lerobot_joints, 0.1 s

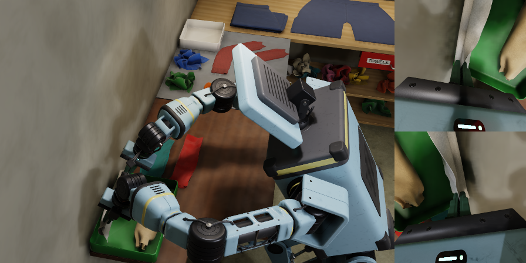R joints 129 -7 -102 52 -99 70 -27, 682 68 119, 46 3 -89, 89 0 46, 3. L joints 135 43 -109 85 -97 62 -44, 681 282 118, 46 -1 -89, -89 -1 -45, 3. Torso joints 351. Base. Camera 231 1203 1387, 13 -73 -67, -98 -20 3
{"right_j1.pos": 129.1, "right_j2.pos": -7.2, "right_j3.pos": -101.7, "right_j4.pos": 51.8, "right_j5.pos": -98.9, "right_j6.pos": 69.9, "right_j7.pos": -27.5, "right_grip.pos": 3, "left_j1.pos": 135.4, "left_j2.pos": 42.6, "left_j3.pos": -108.8, "left_j4.pos": 84.6, "left_j5.pos": -97.0, "left_j6.pos": 61.5, "left_j7.pos": -44.3, "left_grip.pos": 2, "t1.pos": 351.1, "forward.pos": 0.0, "left.pos": 0.0, "turn_left.pos": 0.0}

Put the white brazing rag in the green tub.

{"right_j1.pos": 127.8, "right_j2.pos": -7.4, "right_j3.pos": -102.8, "right_j4.pos": 51.6, "right_j5.pos": -100.5, "right_j6.pos": 67.9, "right_j7.pos": -26.5, "right_grip.pos": 1, "left_j1.pos": 134.0, "left_j2.pos": 42.8, "left_j3.pos": -109.2, "left_j4.pos": 84.8, "left_j5.pos": -99.3, "left_j6.pos": 59.3, "left_j7.pos": -43.3, "left_grip.pos": 0, "t1.pos": 351.3, "forward.pos": -0.1, "left.pos": 0.0, "turn_left.pos": 0.0}
